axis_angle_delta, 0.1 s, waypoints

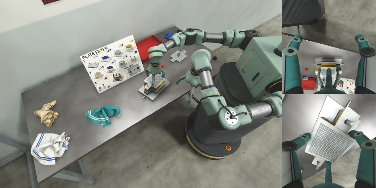R 634 -124 105, 0 -1 -100, -73 68 0, 114, tips 0 -60 148, 60 30 147, -60 32 147. L 444 56 210, 0 0 -100, 22 98 0, 142, tips 0 82 147, 71 -41 147, -71 -41 147. Base. Camera 705 560 913, 3 -57 -82, -100 2 -5

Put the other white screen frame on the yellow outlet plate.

right position: 0.0 0.0 -1.0; rotation: 0.81 -0.36 -0.46 0.8; gripper: 9.9; thumb: 0.0 1.8 -0.1; index: -3.3 -1.5 -0.1; middle: 3.3 -1.6 -0.1
left position: 0.0 0.0 0.0; rotation: 0.85 -0.52 -0.11 0.1
base: 0.0 0.0 0.0
